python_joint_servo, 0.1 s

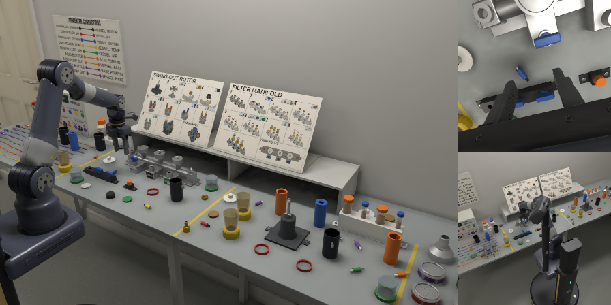R joints -11 36 82 0 62 11, 525 89 118, 0 0 -100, 0 -100 0, 52. Torso joints 511. Base. Camera -536 -1184 853, 75 50 -43, 55 -84 -1
arm.servo_j([-0.187, 0.633, 1.431, 0.001, 1.079, 0.187])
arm.gripper.move(0.052)
torso.move(0.511)
base.move(0.000, 0.000, 0.000)

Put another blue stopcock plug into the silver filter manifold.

arm.servo_j([-0.279, 0.561, 1.556, 0.003, 1.029, 0.278])
